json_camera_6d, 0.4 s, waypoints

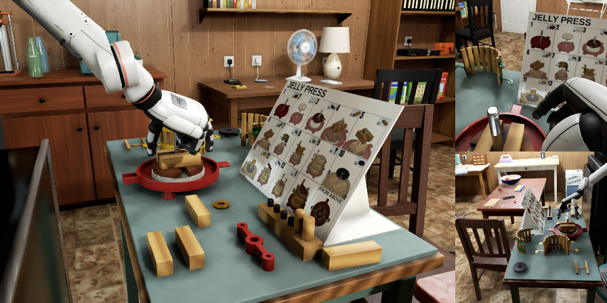R -115 -9 937, -13 67 73, 97 -7 23, 84, tips 21 -6 177, 21 136 178, 9 62 96, -14 58 83, -31 59 76. Base. Camera 414, 0 -95 -31
{"arm": {"position": [-0.115, -0.009, 0.937], "rotation": [-0.206, -0.735, 0.646, 0.970, -0.068, 0.232], "gripper": 0.084, "thumb": [0.021, -0.006, 0.177], "index": [0.021, 0.136, 0.178], "middle": [0.009, 0.062, 0.096], "ring": [-0.014, 0.058, 0.083], "little": [-0.031, 0.059, 0.076]}, "base": [0.000, 0.000, 0.000]}

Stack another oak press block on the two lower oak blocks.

{"arm": {"position": [-0.105, 0.010, 0.872], "rotation": [0.106, -0.644, 0.758, 0.994, 0.057, -0.091], "gripper": 0.084, "thumb": [0.021, -0.005, 0.177], "index": [0.022, 0.137, 0.178], "middle": [0.009, 0.062, 0.104], "ring": [-0.014, 0.058, 0.091], "little": [-0.030, 0.056, 0.084]}, "base": [0.000, 0.000, 0.000]}
